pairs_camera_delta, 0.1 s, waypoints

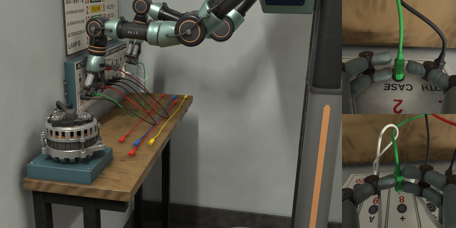R -155 -204 1702, -20 93 32, -21 28 -94, 6, tips 0 -12 130, 12 11 131, -12 11 131. L -268 -62 1436, -15 93 33, -23 29 -93, 17, tips 0 18 130, 12 -17 130, -12 -17 130. Base. Camera 501, 1 -95 -30

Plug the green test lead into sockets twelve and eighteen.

R: position x=-13 y=+27 z=+8 rotation rx=-0.4 ry=+1.8 rz=+1.1 grip=-6 thumb thumb_x=+0 thumb_y=+17 thumb_z=-12 index index_x=+0 index_y=-15 index_z=-9 middle middle_x=+0 middle_y=-15 middle_z=-9 | L: position x=+0 y=+0 z=+0 grip=-1 thumb thumb_x=+0 thumb_y=+0 thumb_z=-1 index index_x=+0 index_y=+1 index_z=+0 middle middle_x=+0 middle_y=+0 middle_z=+0 | base forward=+0 left=+0 turn_left=+0.0
